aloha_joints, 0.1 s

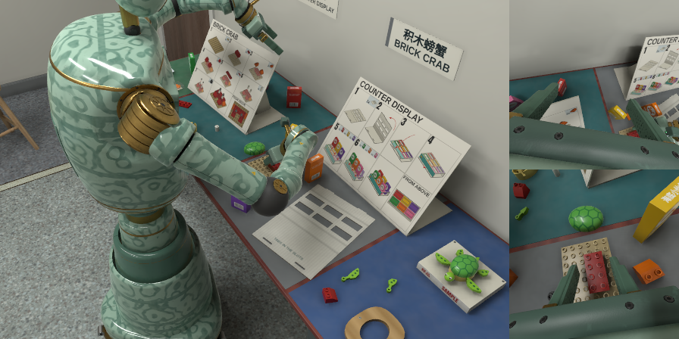R joints 58 24 -74 85 -112 70 -77, 436 16 43, -17 62 -77, 96 26 0, 49. L joints 81 64 -60 130 86 -94 -98, 511 252 332, 70 -11 -71, -16 -99 0, 108. Torso joints 330. Base. Camera 68 -1024 956, 21 72 -66, 96 -28 0
[1.411, 1.125, -1.054, 2.273, 1.503, -1.644, -1.711, 0.99, 1.004, 0.414, -1.298, 1.482, -1.951, 1.226, -1.352, 0.45, 0.330, 0.000, 0.000, 0.000]

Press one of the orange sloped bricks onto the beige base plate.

[1.409, 1.126, -1.054, 2.271, 1.502, -1.641, -1.714, 0.99, 1.129, 0.363, -1.365, 1.444, -1.991, 1.335, -1.352, 0.45, 0.330, 0.000, 0.000, 0.000]
